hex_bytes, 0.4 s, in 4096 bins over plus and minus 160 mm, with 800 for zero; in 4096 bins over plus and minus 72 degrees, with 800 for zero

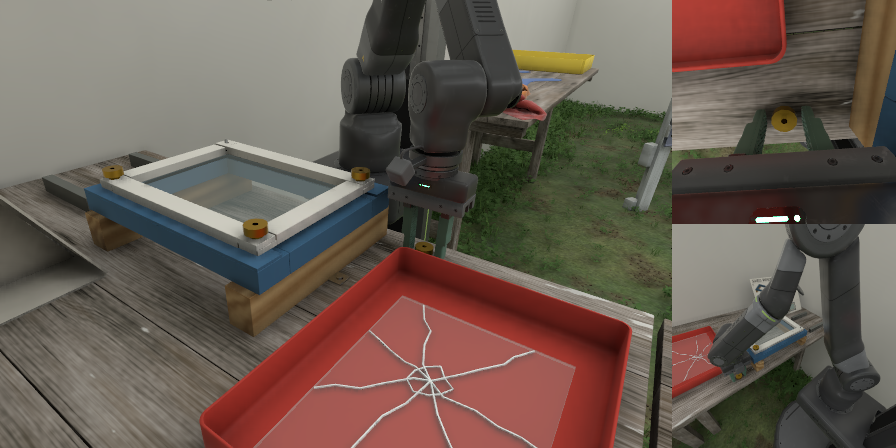R 134 322 545, 0 100 0, -81 0 59, 39. Base. Camera 336, 0 46 89, 100 -1 0

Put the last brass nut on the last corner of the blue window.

8038087FC800800800FFB800800800
